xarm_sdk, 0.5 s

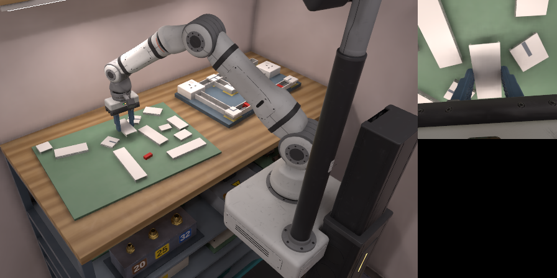R 660 223 928, -1 0 -100, 7 100 0, 42. Base. Camera -368 762 1744, 58 -54 -61, -66 -75 4
arm.set_servo_cartesian([660.0, 222.9, 927.9, -179.9, -0.4, 175.9])
arm.set_gripper_position(326)
base.move(0.0, 0.0, 0.0)

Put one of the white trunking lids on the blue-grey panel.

arm.set_servo_cartesian([655.4, 94.0, 967.1, -180.0, -0.6, 159.3])
arm.set_gripper_position(248)
